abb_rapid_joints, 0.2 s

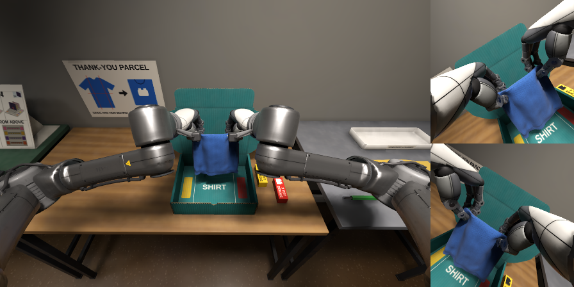R joints 53 44 -55 134 22 -86 77, 594 -54 1061, 26 20 -94, 94 18 30, 3, tips 18 45 132, 24 64 136, 7 65 135, -11 60 130. L joints 52 43 -53 134 22 -87 76, 594 55 1061, 26 -20 -94, -94 17 -29, 3, tips 18 -45 133, 25 -64 136, 7 -65 136, -11 -59 131. Torso joints 740. Base. Head 0 42. Camera 139 0 1445, 74 0 -67, 0 -100 0
T_ROB_R: MoveAbsJ [52.9,43.8,-55.0,134.4,21.8,-86.3,77.4], vmax, fine, tool0;
T_ROB_R: g_MoveTo 3.4;
T_ROB_R: Set_thumb [17.8,45.1,132.2];
T_ROB_R: Set_index [24.3,64.3,135.5];
T_ROB_R: Set_middle [6.7,65.2,135.4];
T_ROB_R: Set_ring [-11.4,59.5,130.4];
T_ROB_L: MoveAbsJ [51.6,42.9,-53.3,134.3,21.8,-86.9,76.1], vmax, fine, tool0;
T_ROB_L: g_MoveTo 2.7;
T_ROB_L: Set_thumb [17.8,-45.5,132.5];
T_ROB_L: Set_index [24.9,-63.9,135.6];
T_ROB_L: Set_middle [6.5,-64.8,135.7];
T_ROB_L: Set_ring [-11.3,-58.6,131.1];
Set_torso [739.9];
Set_base [0.0,0.0,0.0];
Set_head [-0.1,42.0];

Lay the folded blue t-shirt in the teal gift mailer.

T_ROB_R: MoveAbsJ [50.4,43.4,-56.4,133.0,16.7,-83.3,77.0], vmax, fine, tool0;
T_ROB_R: g_MoveTo 0.0;
T_ROB_R: Set_thumb [18.8,59.7,126.1];
T_ROB_R: Set_index [22.8,52.4,131.3];
T_ROB_R: Set_middle [6.5,59.2,132.9];
T_ROB_R: Set_ring [-11.3,58.4,130.0];
T_ROB_L: MoveAbsJ [49.2,42.8,-54.6,133.0,17.2,-83.6,75.1], vmax, fine, tool0;
T_ROB_L: g_MoveTo 0.0;
T_ROB_L: Set_thumb [18.9,-60.6,126.4];
T_ROB_L: Set_index [22.9,-51.3,130.7];
T_ROB_L: Set_middle [6.1,-58.2,133.1];
T_ROB_L: Set_ring [-11.3,-58.3,131.0];
